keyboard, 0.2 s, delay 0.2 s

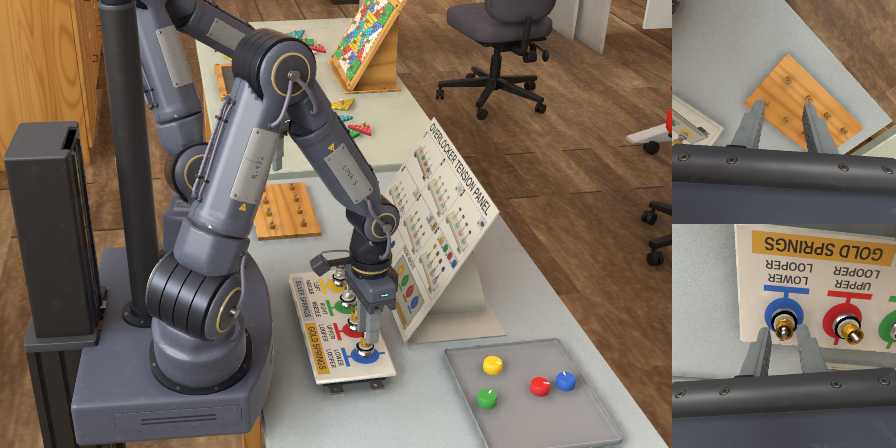R 67 897 1238, 0 100 0, -36 0 93, 27. L -129 798 1697, 0 100 0, -74 0 67, 39. Base. Camera 1839, 1 49 87, 100 -1 0

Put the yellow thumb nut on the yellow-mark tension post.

R> d15 r8 s2 q7 z15
